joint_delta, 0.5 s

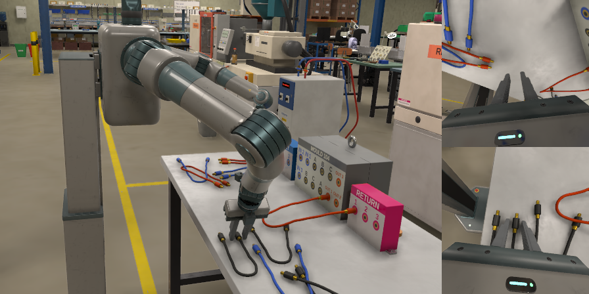R joints 63 64 -118 122 -121 27 -23, 353 -233 866, 2 50 -87, 100 -5 0, 32. L joints 77 43 -100 91 -71 66 -86, 550 179 982, -28 -38 -88, 80 -60 0, 29. Torso joints 894. Base. Camera -98 -1466 1544, 29 92 -28, 96 -29 3

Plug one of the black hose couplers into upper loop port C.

R503502500504503503500468 L500500500499500500500500 B500500500
